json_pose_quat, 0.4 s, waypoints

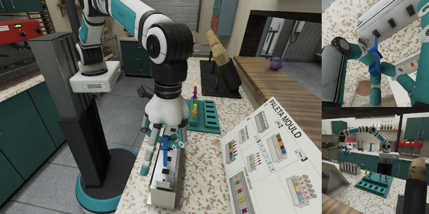R 429 -568 250, -1 -3 -100, 97 -22 -1, 13, tips 0 -14 132, 90 -29 145, 9 12 132, -8 12 132, -99 -32 140. Base. Camera 403 -874 561, 3 84 -54, 100 -4 0
{"arm": {"position": [0.429, -0.568, 0.250], "rotation": [0.006, 0.782, 0.623, -0.013], "gripper": 0.013, "thumb": [0.000, -0.014, 0.132], "index": [0.090, -0.029, 0.145], "middle": [0.009, 0.012, 0.132], "ring": [-0.008, 0.012, 0.132], "little": [-0.099, -0.032, 0.140]}, "base": [0.000, 0.000, 0.000]}

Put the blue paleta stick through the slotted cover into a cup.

{"arm": {"position": [0.430, -0.567, 0.222], "rotation": [0.014, 0.776, 0.630, -0.014], "gripper": 0.000, "thumb": [0.000, 0.002, 0.119], "middle": [0.000, -0.001, 0.121], "ring": [0.000, -0.001, 0.120], "little": [-0.100, -0.032, 0.140]}}
